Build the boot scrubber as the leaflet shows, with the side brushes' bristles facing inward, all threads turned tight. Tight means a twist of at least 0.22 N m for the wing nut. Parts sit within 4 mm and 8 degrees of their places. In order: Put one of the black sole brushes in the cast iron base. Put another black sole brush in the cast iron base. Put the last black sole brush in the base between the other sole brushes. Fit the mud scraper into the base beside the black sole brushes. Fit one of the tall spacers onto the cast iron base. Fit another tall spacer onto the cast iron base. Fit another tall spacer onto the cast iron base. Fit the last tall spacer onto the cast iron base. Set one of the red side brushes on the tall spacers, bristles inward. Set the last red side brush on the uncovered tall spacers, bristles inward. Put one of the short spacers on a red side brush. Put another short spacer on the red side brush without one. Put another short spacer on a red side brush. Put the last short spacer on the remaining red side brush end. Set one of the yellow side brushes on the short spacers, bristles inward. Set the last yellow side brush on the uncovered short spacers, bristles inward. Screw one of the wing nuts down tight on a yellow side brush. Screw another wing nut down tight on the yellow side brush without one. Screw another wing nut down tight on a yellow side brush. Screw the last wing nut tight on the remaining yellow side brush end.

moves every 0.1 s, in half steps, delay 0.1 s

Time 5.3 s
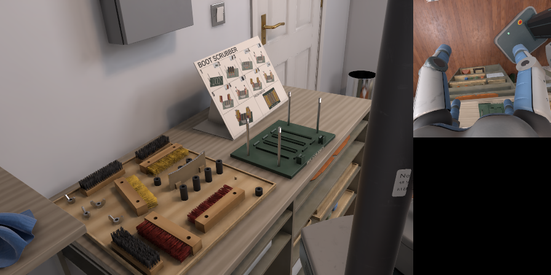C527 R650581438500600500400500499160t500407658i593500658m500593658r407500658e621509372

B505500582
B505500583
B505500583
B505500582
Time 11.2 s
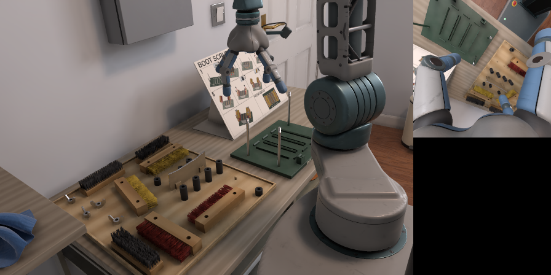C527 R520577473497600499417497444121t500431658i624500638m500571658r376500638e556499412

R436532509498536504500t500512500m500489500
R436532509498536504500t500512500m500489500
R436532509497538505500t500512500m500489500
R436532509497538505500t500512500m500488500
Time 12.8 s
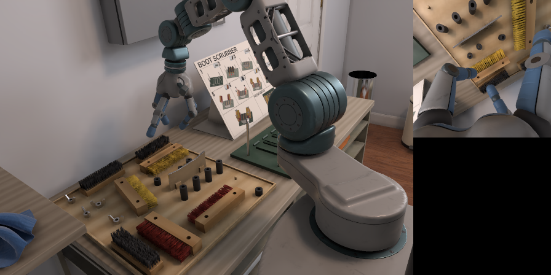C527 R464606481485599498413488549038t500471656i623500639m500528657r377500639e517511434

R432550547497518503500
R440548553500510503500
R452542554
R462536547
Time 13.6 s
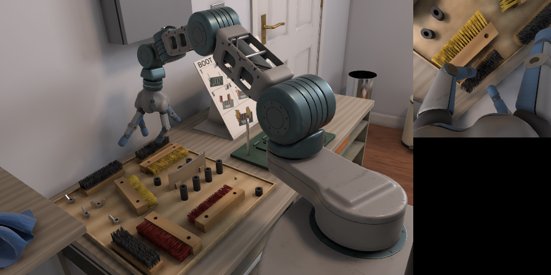C527 R445622497483599497422488562041t500470658i624500638m500530658r376500638e500535448

hold
hold
R497514497
R495530494
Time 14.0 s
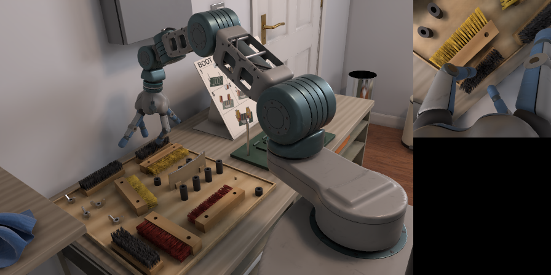C527 R444623497483598498422487562041t500470658i624500638m500530658r376500638e500535448

R498536494
R500530497
R500516500
hold
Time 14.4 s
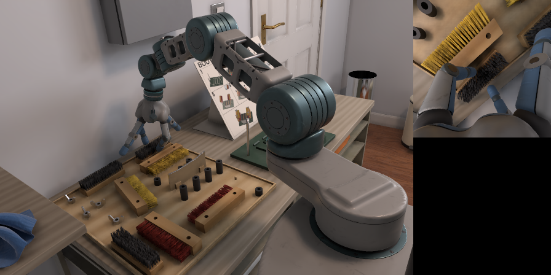C527 R444629497483598498422488561041t500470658i624500638m500530658r376500638e499537448

R500500500
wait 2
Rt500505500m500495500
hold
Rt500506500m500495500
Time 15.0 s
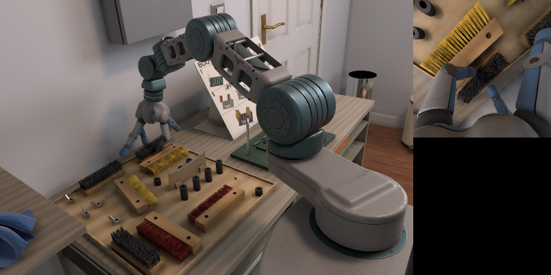C527 R444630497483598498422488561040t500470658i624500638m500529658r376500638e499538448

Rt500506500m500495500
Rt500506500m500495500
Rt500502499m500498499
Rt500506496i498500502m500490495r502500502
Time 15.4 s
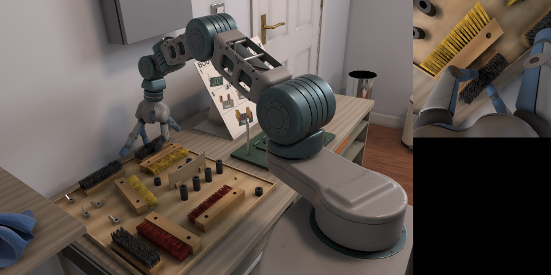C527 R444630497483598498422488562030t500476658i624500638m500525658r376500638e499538448

Rt500511494i495500505m500482491r505500505
Rt500514493i493500506m500478489r507500506
Ri493500506r507500506
R500488500i493500506r507500506
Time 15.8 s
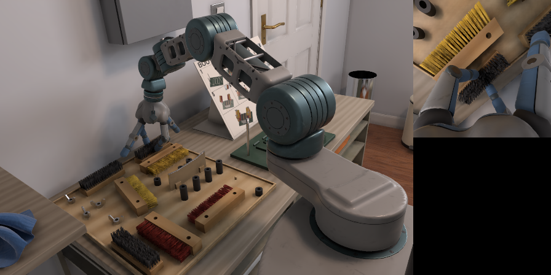C527 R444630497483598498422488562027t500477657i619500642m500523657r381500642e499538448

R503470500i493500505r507500505
R517450498500492500500i493500505r507500505
R540434497501482499500
R563432492500472497500i494500504r506500504
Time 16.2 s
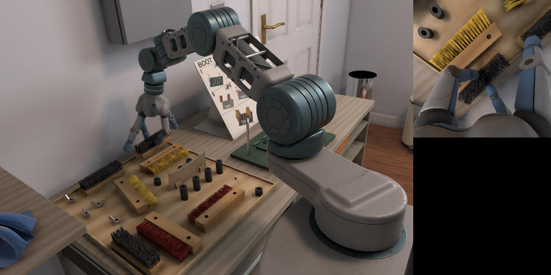C527 R446623496483599498420487558027t500477657i611500649m500523657r389500649e500534448

R579442489500466497500
R589454488500462497500
R591456488502460496500i497500502r503500502e566458490
R593454490500460494500
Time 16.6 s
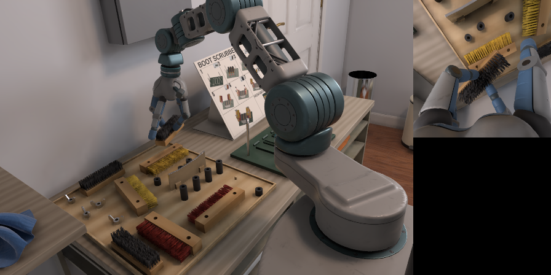C527 R463611494485599495408488537027t500477657i607500652m500523657r394500652e512523445

R593454490499460496500
R590456490499460499500
R590456490499460499500i501500499r499500499
R591456488497462497500
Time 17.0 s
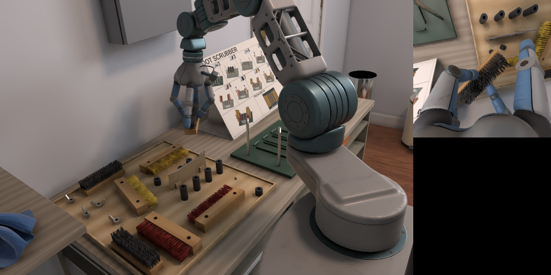C527 R482602492489599492401490508027t500477657i605500653m500523657r395500653e526515442

R591456488497462497500
R590456490499460499500i498500501r502500501
R590456490499460499500i496500502r504500502
R590456490499462499500
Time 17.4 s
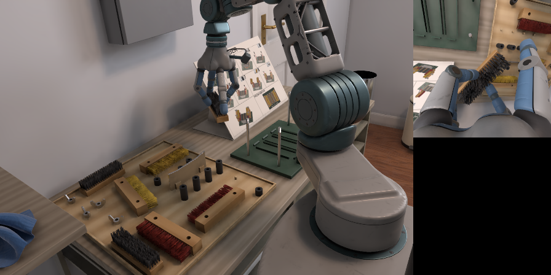C527 R501592490493599489403491480027t500477657i605500652m500523657r395500652e538509437

R590456490497462500500
R590456490496460498500i497500502r503500502
R590456490496460498500
R590458490496462501500
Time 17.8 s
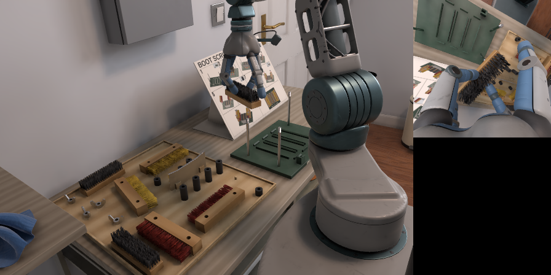C527 R521583488497599486412491453027t500477657i601500654m500523657r399500654e549506433

R590462490496462501500i500500499m500479489r500500499
R584490492496466501500
R568530493497472500500
R546566494497480500500i497500501r503500501
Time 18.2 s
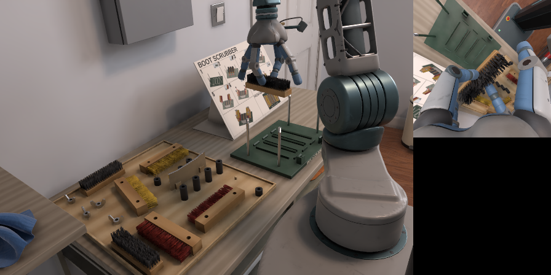C527 R537578486499599484426488434027t500477657i600500655m500523657r400500655e560504430

R521584497
R504592499
R500594500501500499500
R500594500
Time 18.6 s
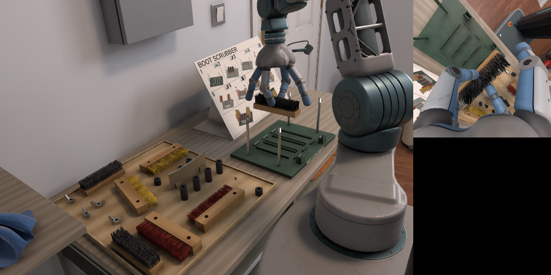C527 R543594485500598482432487427027t500477657i598500655m500523657r402500655e564507432

R497594500
R499588499
R500580500
R500566500
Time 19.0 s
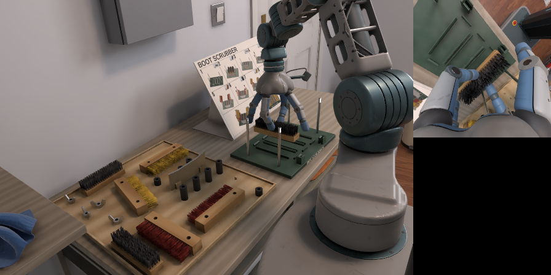C527 R543614485501598482433487427027t500477657i597500655m500523657r403500655e562512439

R499548499
R499526499
R500510500
hold
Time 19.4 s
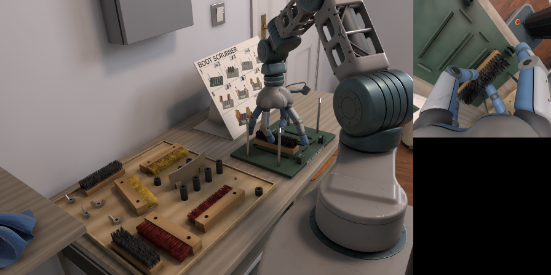C527 R543625485501598483432488427027t500477657i597500655m500523657r403500655e560516443

hold
hold
R500500500500502500500
R501504501500504500500
R500508503500504500500
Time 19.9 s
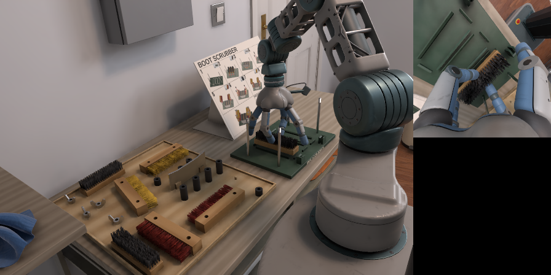C527 R543625485501598483432488428027t500477657i597500655m500523657r403500655e560516443

R499512501
R500514500
R501512499
hold
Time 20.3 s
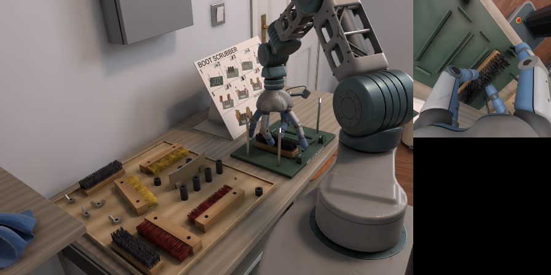C527 R543628485500598483431488429027t500477657i597500655m500523657r403500655e560517445

R500502500
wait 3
Rt500506497m500489495
Rt500501500m500501500
Rt500498500m500502500
